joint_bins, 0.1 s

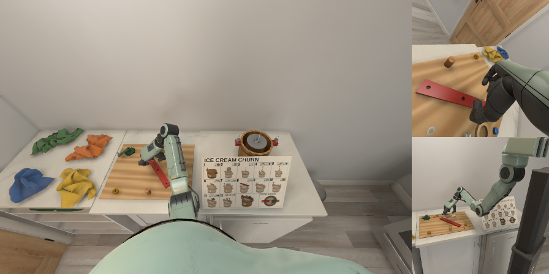R joints 10 28 78 39 -99 -90, 664 25 104, 17 0 -98, 7 100 1, 28, tips 22 23 129, 22 90 131, 8 52 89, -13 49 80. Torso joints 804. Base. Head -25 49. Camera 101 -34 872, 60 -28 -75, -43 -90 0

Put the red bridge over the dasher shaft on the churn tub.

128 133 116 129 125 114 63 128 128 128 128 128 128 128 128 128 128 128 128 128 128 128 128 128 128
